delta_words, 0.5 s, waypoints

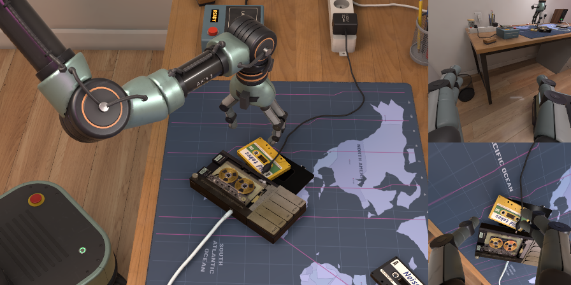R 37 1060 981, 2 100 1, 91 -1 -42, 72, tips 0 -45 146, 12 44 146, -12 44 146. L -472 1059 1667, 84 28 -46, -49 4 -87, 126, tips 0 75 145, 12 -74 147, -12 -74 147. Camera 1137, -3 75 67, 100 4 0

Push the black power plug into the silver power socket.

R down 3 tipnear 1 ccw 58 tipright 1 open 1t500501500i500500500m500500500 L right 0 tipaway 0
